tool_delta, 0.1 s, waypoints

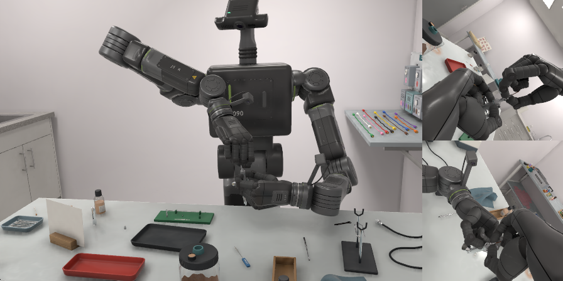R 64 310 935, 2 100 -5, 47 -6 -88, 0, tips 17 36 105, 19 54 108, 6 44 68, -10 40 61, -21 40 56. L 60 329 943, -69 -18 70, 71 0 70, 0, tips 18 -35 106, 19 -55 108, 7 -45 63, -10 -43 56, -22 -42 51. Base. Camera 502, -1 24 97, 100 4 0

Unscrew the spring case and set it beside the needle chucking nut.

R499500500500502467501t501505497i502492495m500500497r500500498l500500498 L501500499500498500500t502480488i505521482m500501500r500501501l501500500 B500500500
